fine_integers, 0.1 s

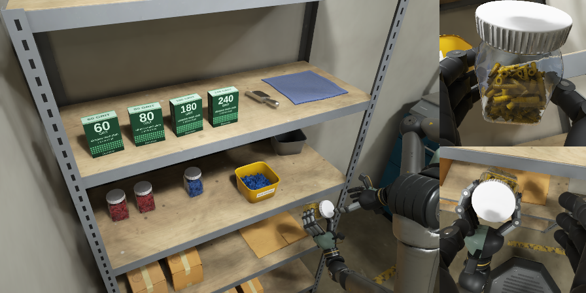R 367 80 82, 67 20 -71, 28 -96 -2, 95, tips 0 -58 145, 23 55 147, 0 55 147, -23 55 147. L 442 140 -19, 86 -14 49, 0 -96 -27, 62, tips 0 44 145, 23 -36 147, 0 -36 147, -23 -36 147. Camera -202 879 957, 74 -35 -58, -43 -90 0
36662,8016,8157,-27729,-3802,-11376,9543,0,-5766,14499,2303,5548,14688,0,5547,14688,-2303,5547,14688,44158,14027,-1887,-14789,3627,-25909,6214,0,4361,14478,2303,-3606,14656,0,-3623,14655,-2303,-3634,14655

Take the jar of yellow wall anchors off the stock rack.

36129,7720,7937,-27631,-3087,-11288,9548,0,-5774,14491,2303,5553,14693,0,5553,14692,-2303,5554,14692,44287,11759,-1979,-14711,3749,-25967,4735,0,1877,14075,2303,-2214,14454,0,-2230,14454,-2303,-2241,14455
